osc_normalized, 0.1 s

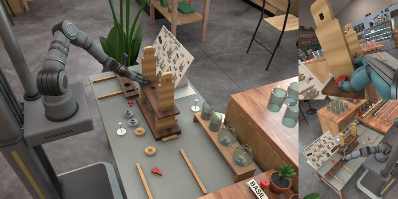R 508 132 177, 90 -15 -41, -10 -99 14, 32, tips 14 18 104, 17 63 105, 4 63 105. Base. Camera 169 -904 1011, 24 70 -67, 94 -34 -3

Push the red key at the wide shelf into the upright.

[0.002, -0.006, 0.000, -0.004, -0.003, -0.008, 0.58, 0.000, 0.000, 0.000, 0.000, 0.000, 0.000, 0.000, 0.000, 0.000, 0.000, 0.000, 0.000]
